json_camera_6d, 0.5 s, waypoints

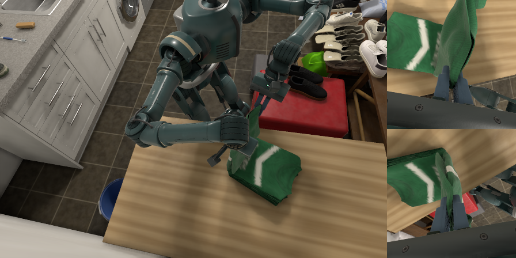R 136 52 714, 20 23 95, -83 -47 29, 8. L 221 -61 777, -24 77 60, -84 -47 28, 8. Base. Camera 1738, -8 -48 -87
{"right": {"position": [0.136, 0.052, 0.714], "rotation": [-0.513, 0.853, -0.098, -0.835, -0.469, 0.288], "gripper": 0.008}, "left": {"position": [0.221, -0.061, 0.777], "rotation": [-0.494, 0.436, -0.753, -0.837, -0.472, 0.276], "gripper": 0.008}, "base": [0.000, 0.000, 0.000]}

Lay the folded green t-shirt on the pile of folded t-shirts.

{"right": {"position": [0.138, 0.061, 0.720], "rotation": [-0.506, 0.854, -0.118, -0.853, -0.476, 0.213], "gripper": 0.006}, "left": {"position": [0.216, -0.056, 0.785], "rotation": [-0.438, 0.460, -0.773, -0.858, -0.472, 0.205], "gripper": 0.005}, "base": [0.000, 0.000, 0.000]}
